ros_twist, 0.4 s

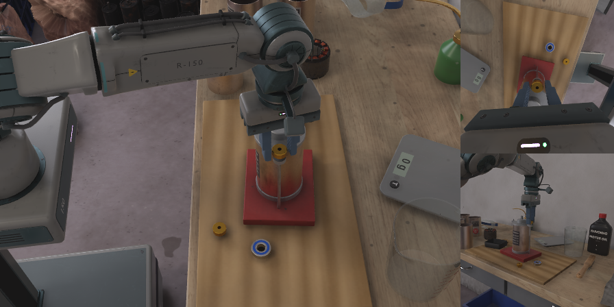R 595 -169 195, 0 0 -100, -99 -15 0, 31. Camera 502 -737 868, 2 65 -76, 99 -10 -6

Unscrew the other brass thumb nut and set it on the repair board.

twist: {linear: {x: 0.000, y: 0.000, z: 0.002}, angular: {x: 0.01, y: 0.00, z: -2.24}}
gripper: {position: 0.031}
